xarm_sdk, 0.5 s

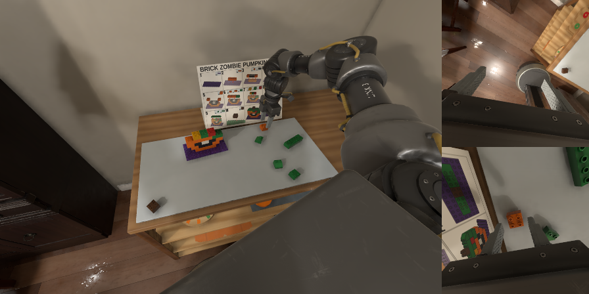R 556 -546 56, 0 0 -100, -97 22 0, 48. L 495 405 375, 0 0 -100, 0 -100 0, 110. Base. Head -30 50. Camera 117 -39 617, 56 -32 -77, -50 -87 0
right.set_servo_cartesian([555.6, -545.5, 56.5, 179.9, 0.0, -102.9])
right.set_gripper_position(369)
left.set_servo_cartesian([494.8, 404.9, 375.3, 180.0, 0.0, 0.1])
left.set_gripper_position(850)
base.move(0.0, 0.0, 0.0)
head.move(-30.0, 50.0)

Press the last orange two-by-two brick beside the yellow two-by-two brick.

right.set_servo_cartesian([556.4, -545.0, 26.6, 180.0, 0.0, -102.9])
left.set_servo_cartesian([494.8, 405.0, 375.3, 180.0, 0.0, 0.1])
